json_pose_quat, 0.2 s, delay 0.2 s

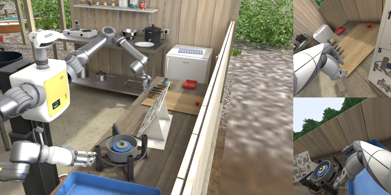R 436 -355 251, 20 84 -50, 97 -24 0, 104, tips 9 -10 133, 25 113 135, 7 113 135, -11 113 131. L 522 526 160, 2 0 -100, -38 -93 0, 11, tips 15 -31 134, 16 -70 136, 7 -47 80, -11 -43 71. Base. Camera 875 -1102 933, -19 87 -45, 97 23 3
{"right": {"position": [0.436, -0.355, 0.251], "rotation": [0.310, -0.682, -0.534, -0.393], "gripper": 0.104, "thumb": [0.009, -0.010, 0.133], "index": [0.025, 0.113, 0.135], "middle": [0.007, 0.113, 0.135], "ring": [-0.011, 0.113, 0.131]}, "left": {"position": [0.522, 0.526, 0.160], "rotation": [0.000, -0.981, 0.192, -0.010], "gripper": 0.011, "thumb": [0.015, -0.031, 0.134], "index": [0.016, -0.070, 0.136], "middle": [0.007, -0.047, 0.080], "ring": [-0.011, -0.043, 0.071]}, "base": [0.000, 0.000, 0.000]}

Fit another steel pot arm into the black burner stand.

{"right": {"gripper": 0.103, "thumb": [0.008, -0.010, 0.132], "index": [0.025, 0.112, 0.135]}, "left": {"position": [0.531, 0.631, 0.145], "rotation": [0.003, -0.990, 0.140, -0.007], "gripper": 0.012, "middle": [0.007, -0.048, 0.080], "ring": [-0.011, -0.044, 0.071]}}
